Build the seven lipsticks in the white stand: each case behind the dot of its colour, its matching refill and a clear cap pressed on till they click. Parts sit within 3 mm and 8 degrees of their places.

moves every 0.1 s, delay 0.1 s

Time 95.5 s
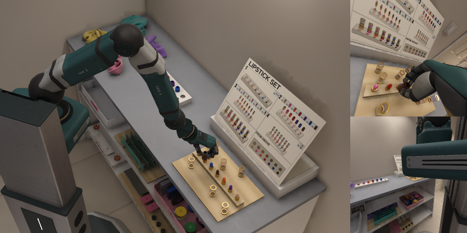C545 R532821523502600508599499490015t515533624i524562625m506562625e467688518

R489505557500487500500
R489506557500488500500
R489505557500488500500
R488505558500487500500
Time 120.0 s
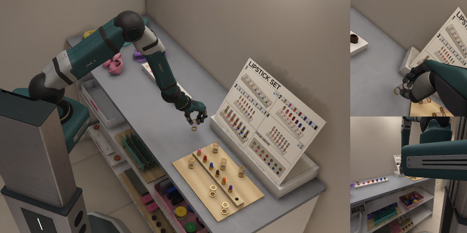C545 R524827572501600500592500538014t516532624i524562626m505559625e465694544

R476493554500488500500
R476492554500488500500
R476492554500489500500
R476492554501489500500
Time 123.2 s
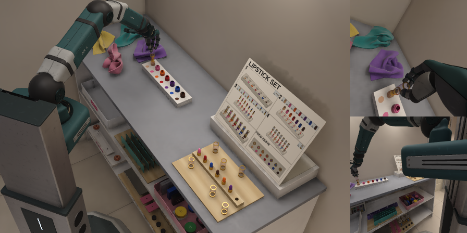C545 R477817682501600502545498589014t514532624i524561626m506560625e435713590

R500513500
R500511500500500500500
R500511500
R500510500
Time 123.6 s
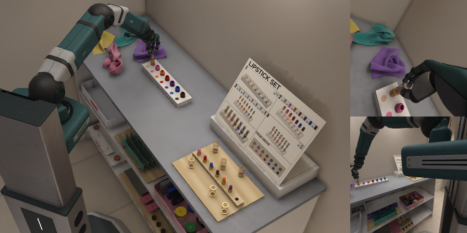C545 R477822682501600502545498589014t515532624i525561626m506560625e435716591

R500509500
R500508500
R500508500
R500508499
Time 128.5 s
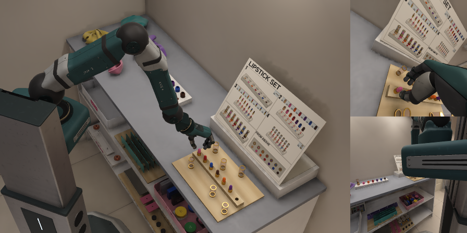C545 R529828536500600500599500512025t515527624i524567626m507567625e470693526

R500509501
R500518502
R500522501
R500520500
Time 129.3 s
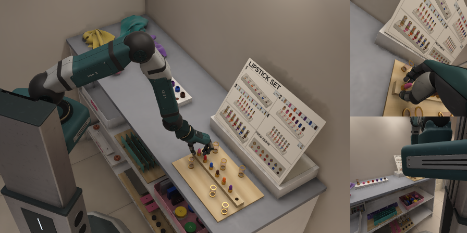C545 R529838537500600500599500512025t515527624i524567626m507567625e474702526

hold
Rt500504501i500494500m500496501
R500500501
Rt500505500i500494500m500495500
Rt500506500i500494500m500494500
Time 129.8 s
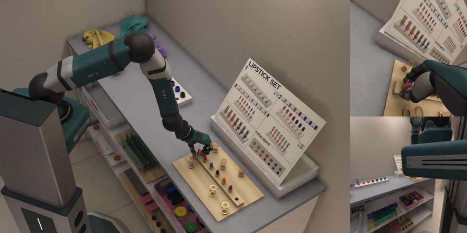C545 R529838537500600500599500512019t515529625i524563626m507564626e474702526

Rt500506500i500494500m500494500
Rt500505500i500494500m500494500
Rt501504499i500497499m500498499
Rt501510496i499496498m499496497
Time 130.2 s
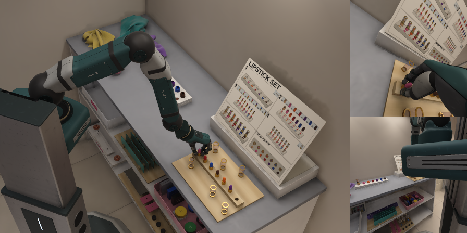C545 R529838537500600500599500512010t515533625i524557626m507559626e474702527

Rt502516494i498494497m499493496
Rt502517494i498493497
R500497500t501514496
R500492500t501511497i499494498m500494498
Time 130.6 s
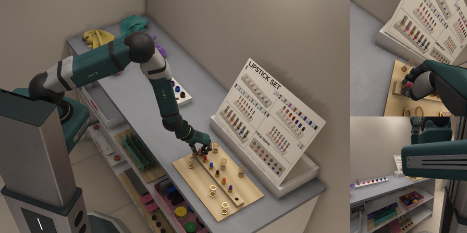C545 R529838537500600500599500512008t515535624i524557626m506559625e474702527

R500485502
R499479505500499500500
R494480515500496500500m500494497
R489488530500493500500
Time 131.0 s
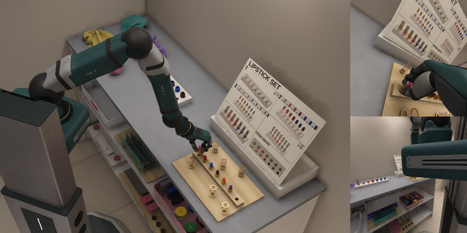C545 R529833538500600500599500512008t515535624i524557625m506559626e472697527

R485495542500490500500
R483498549500489500500
R481498552500488500500t501512496
R480498553500488500500t501513496i498493498m499493497
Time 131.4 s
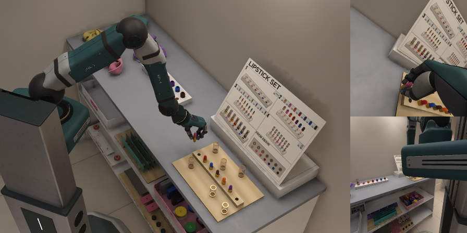C545 R523829553500600500597500525008t515535624i524557625m507559626e468694535

R481497553501488500500
R481498554501488499500t501515495i498492497m499492496
R481498554501488500500t501516495
R480498553501488500500
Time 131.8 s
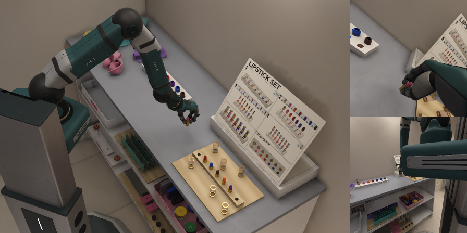C545 R517828572501600500592499539008t515535624i524557626m506559626e464693547

R480497554501489500500
R480497553501489500500
R481497553500489500500
R480498553500489500500
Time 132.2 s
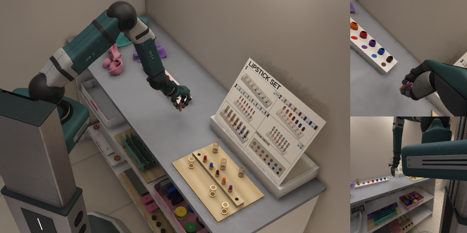C545 R509827596501600501583499556007t515535624i524556625m506558625e458694558

R480498553501489500500
R480497553501490499500
R480497553501490499500
R480497553501491500500t501514495i499493498m500493497
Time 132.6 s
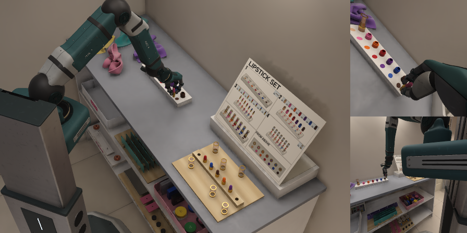C545 R501826618501600501573498568007t515535624i524556625m506558625e452696567

R480497553501491500500t501512496i499494498
R480498553501491500500t501511497i499495498m500494498
R480498552501491500500t501512496i498494498m500493497
R480498552501492500500t501514495i498493497
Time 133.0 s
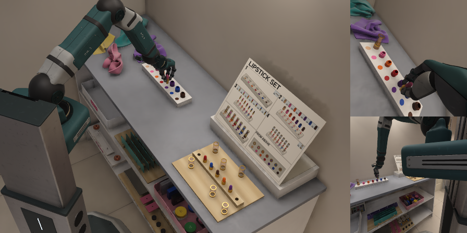C545 R494825640502600502563498577008t515535624i524556625m506559626e447700576

R481497552501492500500t501516494m500492496
R481497551501492500500
R482498546501493500500
R485500537501495500500
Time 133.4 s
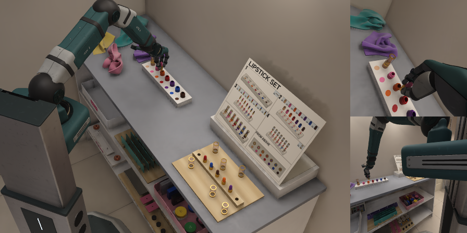C545 R487825661502600502554498584007t515535624i524557625m507559625e441708584

R491503524501497500500
R496506510t501510497i499495498m499493497
R498506502
R499503500
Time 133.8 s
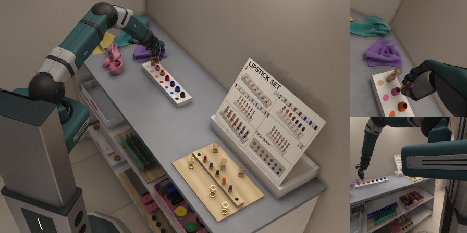C545 R483826672501600502550497587008t515535624i524557625m506559625e439714588

Rt501511497
R500501500
hold
hold
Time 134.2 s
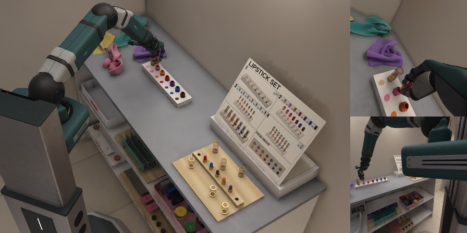C545 R482827672502600503550497587008t515535624i524557625m506559625e439714588

hold
R500501499
R499503499
R499506500
R500508500
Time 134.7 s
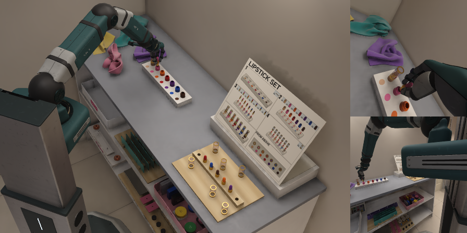C545 R482828672502600503550497587008t515535624i524557625m506559625e439715588

hold
R500502500
hold
hold
R500503500t501513495i499494498
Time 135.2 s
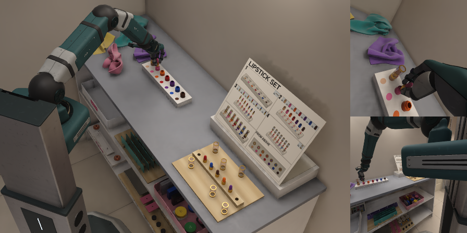C545 R482830672502600503550497587008t515535624i524557625m506559625e439717589

R500507500t502518494i498492497m500491496
R500510500t502518493i498491497m500490496
R500511500
R500510500
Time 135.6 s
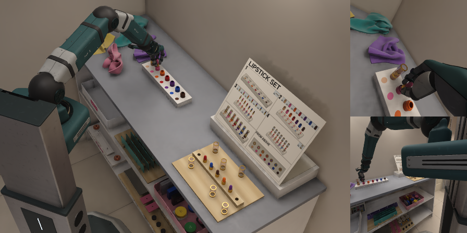C545 R482832672501600503550497587007t515536624i524556625m506559625e439719589

R500512499t502520492i498491496m499489495
R500512499t502523491i497490496m499488494
Rt503525490i497489496m499487494
hold
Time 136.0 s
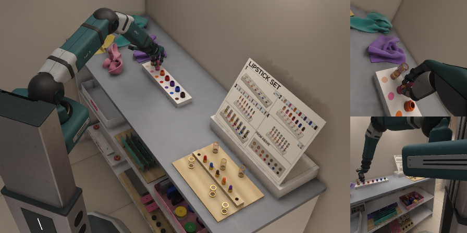C545 R483833672502600504550496587006t515536624i524555625m506558625e440720590

hold
R499505498t502513496i499494498m500494498
R499501498t500500499i500501500m501500500
R500499499t500498500i500502500m500502500
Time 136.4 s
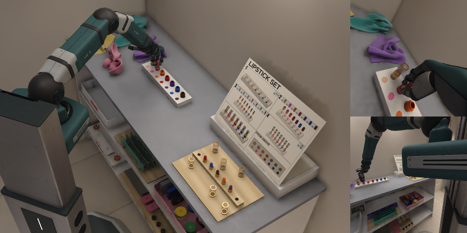C545 R482833672502600504550496587006t514535624i524555625m506558625e439720590

R500498499t500496500i500504500m500504500
R500492499t500496500i500504500m500504500
R500485500
R500475500t500499500i500504500
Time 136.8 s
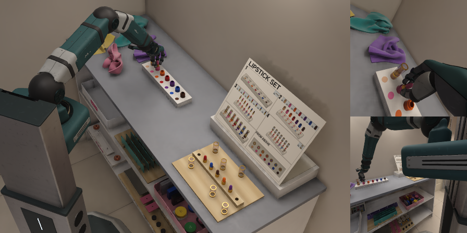C545 R482832672502600503550497587014t514531624i524559625m506562625e439718589

R501468497t501499500
R508467482500502500500i500503500
R515473465500505500500
R520483453500507501500
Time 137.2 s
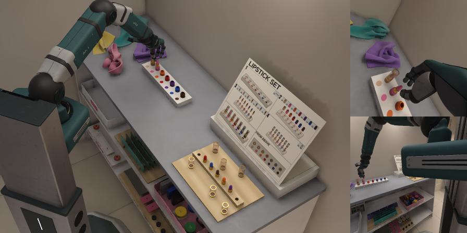C545 R483820669502600503551496586019t515530624i524563625m506564625e439708586

R521494449499508501500t500500501
R523501447499508501500
R523503447499509500500
R523503447499509500500
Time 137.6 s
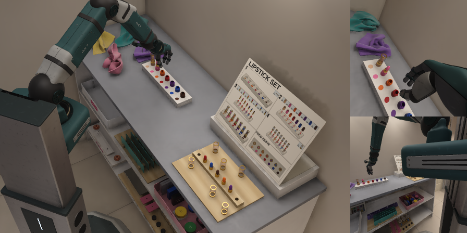C545 R490815652502600503559496581020t515529624i524564625m506564625e442697577

R524504447499509500500
R524504447499510500500
R523504446499510500500
R523504446499510500500
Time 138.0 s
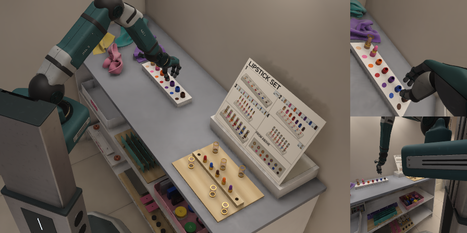C545 R500817627502600502570497571019t515530625i524564625m506564625e448692568

R523504447499511500500
R524504447499511501500
R524504446499511500500
R524504446500511500500
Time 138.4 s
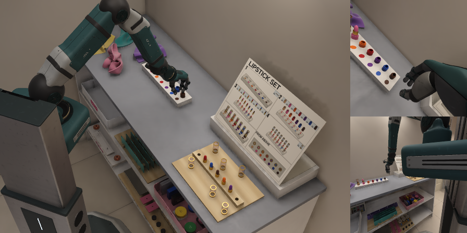C545 R509819605501600501580498560019t515530625i524564625m506564625e454689559

R523504445500512500500
R523503446499512500500
R523504446499512500500
R523504446499512500500
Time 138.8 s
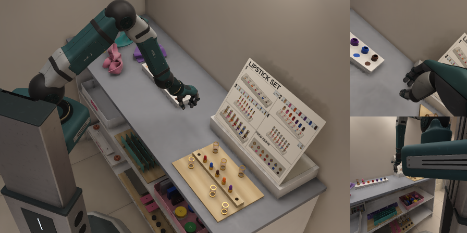C545 R517820586502600501588498547019t515530625i524564625m506564625e460689549

R523504445499512500500
R523503445499512500500
R523503446499512500500
R523504445499512500500
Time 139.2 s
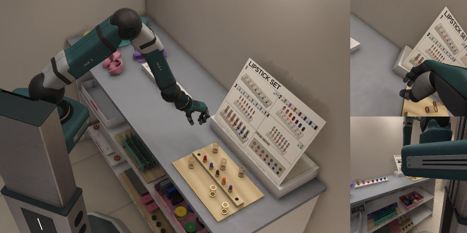C545 R527822561501600501596499529019t515530625i524564625m506564625e465690538

R523504445499512500500
R522504445500511500500
R522503446500511500500
R522503446500511500500
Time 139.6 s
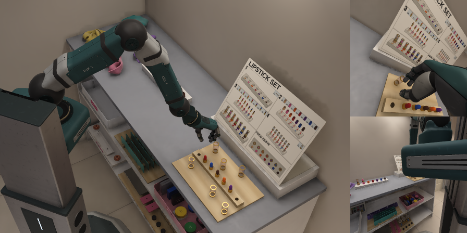C545 R536824539501600500599499513019t515530625i524564625m506564625e469692527

R522504445500511500500
R522504445499510500500
R521504447499509500500
R518503455500508500500
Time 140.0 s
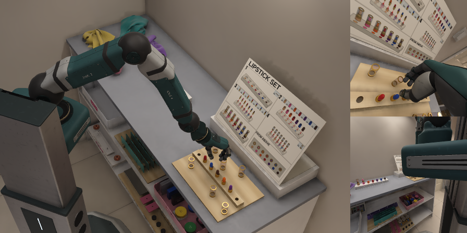C545 R545825517500600500600500497019t515530625i524564625m506564625e472696515

R514504464500506500500
R508505478500504500500
R504506489
R501504495
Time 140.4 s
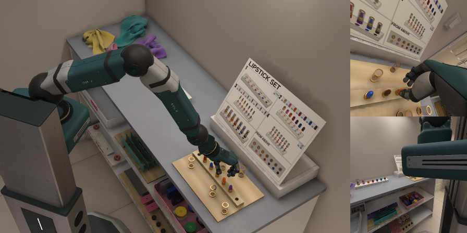C545 R551827502500600500599500488019t515530625i524564625m506564625e474701508

R500502498
hold
hold
hold
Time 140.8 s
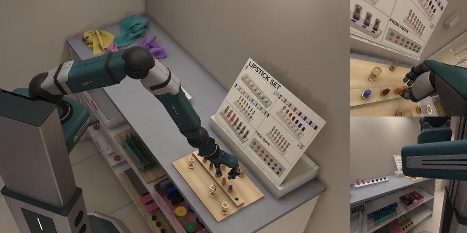C545 R551828501500600500599500487019t515530625i524564625m506564625e474702507

R499509499
R499517498
R499522499
R500520500
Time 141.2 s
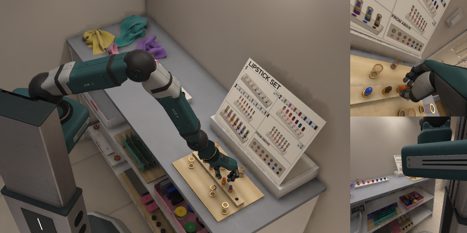C545 R551833501500600500599500487019t515530625i524564625m506564625e476705507

R499515500
R500508500
R500503500
hold
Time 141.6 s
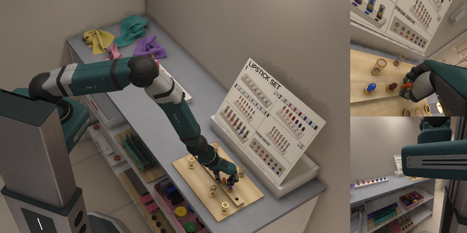C545 R551838501500600500599500487019t515530625i524564625m506564625e478710507

R499500500500500500500
hold
Rt500506500i500496500m500495500
R500500500
Rt500506500i500495500m500495500
Ri500495500m500495500
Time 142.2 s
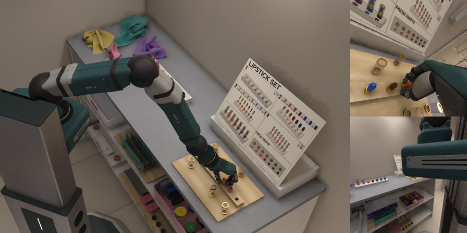C545 R551838501500600500599500487012t515534625i524561625m506560625e478710507

Ri499500500m500499500
Rt501509497i499498499m500497498
Rt501515495i499495498m500495497
Rt502517493i499492497m500493496
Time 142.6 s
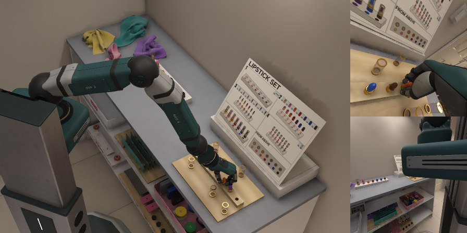C545 R551838501500600500599500487010t515534625i524560626m506559626e478710507

R501499500t501516494
R501495500i498492497m500492496
R501488500m500492497
R500478500
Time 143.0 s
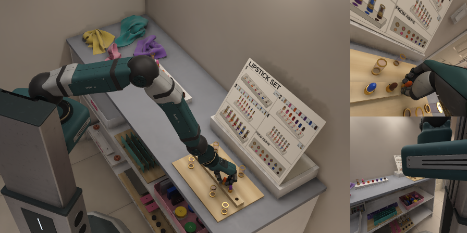C545 R551838501500600500599500487007t515536624i524559625m506558625e477709507

R499471502
R496468511500498500500
R491469522500496500500
R486477535500494500500
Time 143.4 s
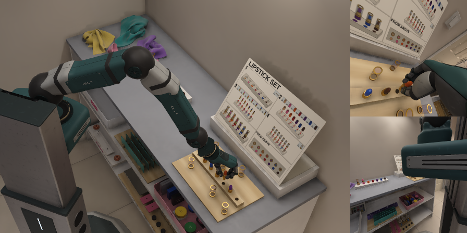C545 R550827503500600500599500488008t515536624i524560625m507558625e474700508

R482487546500492500500
R480495551500490500500
R480498552500490500500
R479500553500490500500
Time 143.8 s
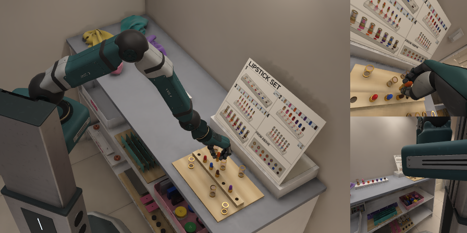C545 R544820520501600500600499499008t515536624i524560625m507558625e469692517

R479501553500489500500
R479502554500489500500
R480501554500489500500
R479501553501489500500
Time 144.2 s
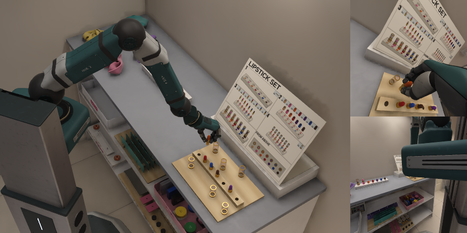C545 R535821541501600500599499515008t515536624i524560625m507558625e467690527

R479501553501489500500
R478502553500489500500
R479502553500488500500
R479502554500488500500
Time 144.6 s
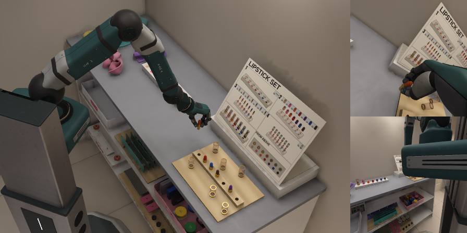C545 R527821562502600500595499531008t515536624i524560625m507558625e464689538

R479501554501489500500
R478501553501489500500
R478501553501489500500
R478502553500489500500
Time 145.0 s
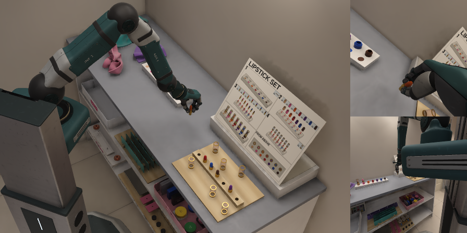C545 R520822581502600500590498544008t515536624i524560625m507558625e460690550

R478502553500489500500
R478501553501489500500
R478501553501489499500
R478501553501490499500
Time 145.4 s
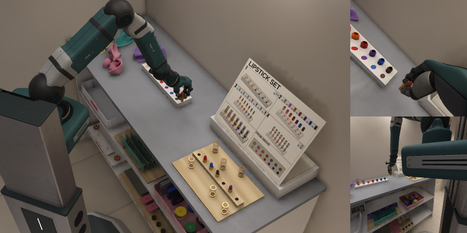C545 R511822605502600501580498560008t515536624i524560625m507558625e456693560

R478501553501490500500
R478501553500490500500
R478502552500490500500
R478501552501491500500
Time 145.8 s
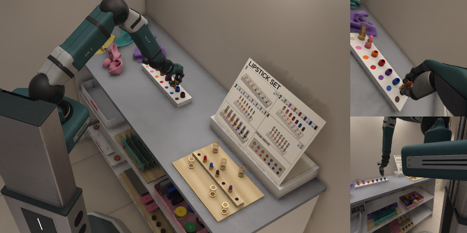C545 R502823627502600501570498571008t515536624i524560625m507558625e451697570

R477501552501492500500
R478501552501492500500
R479502550501492500500
R482503542501493499500
